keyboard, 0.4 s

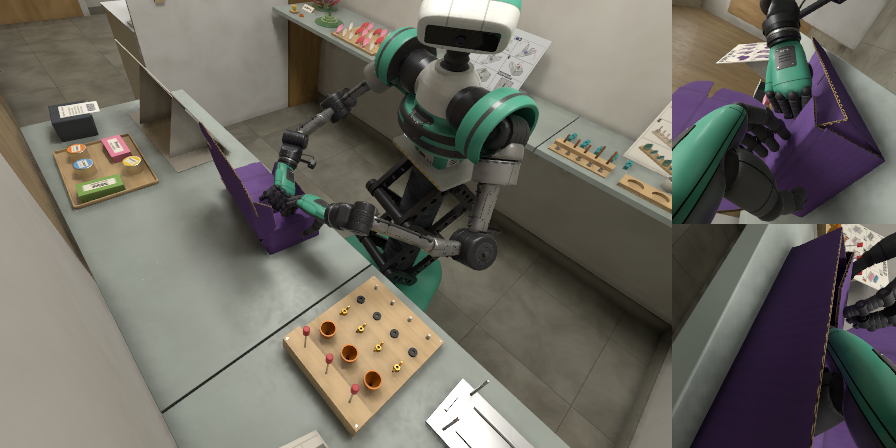R -126 740 736, -63 70 -34, 46 -2 -89, 59, tips 13 -3 125, 15 98 125, 6 43 74, -10 40 66, -22 39 59. L -33 681 628, -54 84 2, 51 35 -78, 53, tips 15 -14 124, 24 -85 125, 4 -80 125, -13 -80 122, -27 -83 110. Base. Camera 1574, 8 73 68, 99 -11 0

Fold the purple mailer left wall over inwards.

R> x15 thumb -1 -1 0 L> f6 s1 i11 e4 l3 x1 index -3 3 1
